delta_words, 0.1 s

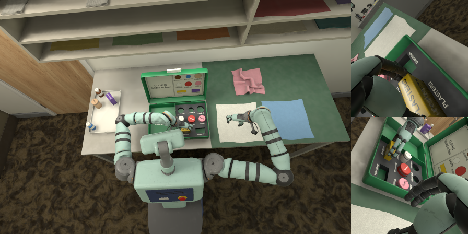R 267 1028 390, 0 100 0, -91 0 42, 48, tips 13 9 104, 18 69 106, 3 70 105. L -24 1146 399, 0 100 0, -100 0 -4, 69, tips 13 -1 104, 18 -82 105, 4 -83 105. Base. Camera 1209, -7 92 39, 100 7 0

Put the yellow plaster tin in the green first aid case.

R right 0 open 1t500500500i500500500m500500500 L left 1 down 1 close 15t500484500i500510501m500505500
